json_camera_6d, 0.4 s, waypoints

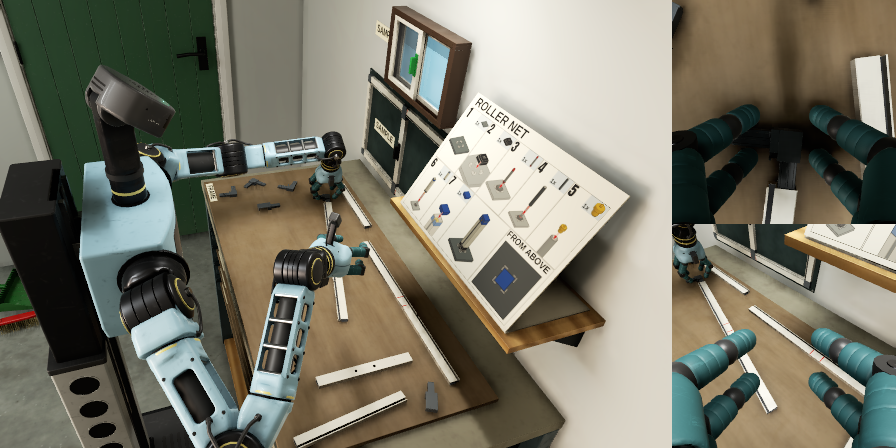R 25 57 1039, 40 -9 91, 89 27 -36, 37, tips 19 -27 131, 19 27 131, -19 27 131, -19 -27 131. L -34 -107 1655, -12 55 83, 98 -8 20, 33, tips 19 25 131, 19 -24 131, -19 -28 131, -19 27 131. Base. Camera 937, 6 -80 -60
{"right": {"position": [0.025, 0.057, 1.039], "rotation": [0.215, -0.958, -0.189, 0.893, 0.271, -0.360], "gripper": 0.037, "thumb": [0.019, -0.027, 0.131], "index": [0.019, 0.027, 0.131], "middle": [-0.019, 0.027, 0.131], "ring": [-0.019, -0.027, 0.131]}, "left": {"position": [-0.034, -0.107, 1.655], "rotation": [-0.174, -0.832, 0.527, 0.977, -0.080, 0.196], "gripper": 0.033, "thumb": [0.019, 0.025, 0.131], "index": [0.019, -0.024, 0.131], "middle": [-0.019, -0.028, 0.131], "ring": [-0.019, 0.027, 0.131]}, "base": [0.000, 0.000, 0.000]}

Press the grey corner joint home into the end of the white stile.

{"right": {"position": [0.025, 0.057, 1.039], "rotation": [0.214, -0.958, -0.190, 0.893, 0.271, -0.360], "gripper": 0.038, "thumb": [0.019, -0.027, 0.131], "index": [0.019, 0.027, 0.131], "middle": [-0.019, 0.027, 0.131], "ring": [-0.019, -0.027, 0.131]}, "left": {"position": [-0.034, -0.122, 1.644], "rotation": [-0.174, -0.832, 0.527, 0.977, -0.080, 0.196], "gripper": 0.034, "thumb": [0.019, 0.025, 0.131], "index": [0.019, -0.025, 0.131], "middle": [-0.019, -0.026, 0.131], "ring": [-0.019, 0.025, 0.132]}, "base": [0.000, 0.000, 0.000]}
